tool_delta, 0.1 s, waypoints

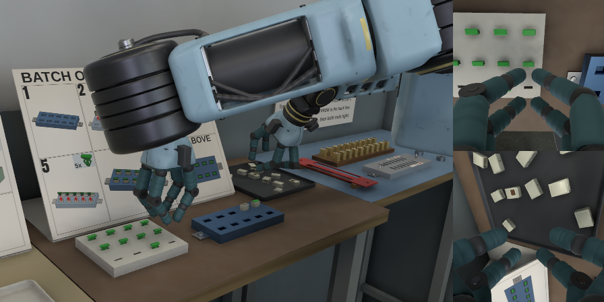R 108 324 1077, -39 86 34, 51 51 -69, 37, tips 19 -26 111, 19 27 111, -19 17 131, -19 -17 131. L -75 331 766, 0 100 0, 73 0 69, 5, tips 19 11 131, 19 -10 131, -19 -10 131, -19 10 131. Base. Camera 394, 2 27 96, 100 -8 0

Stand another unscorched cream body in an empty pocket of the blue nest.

R525481517480506552499t500500500i500499499m500500500r500500500 L500500500500500499501t500500500i500500500m500500500r500500500 B500500500
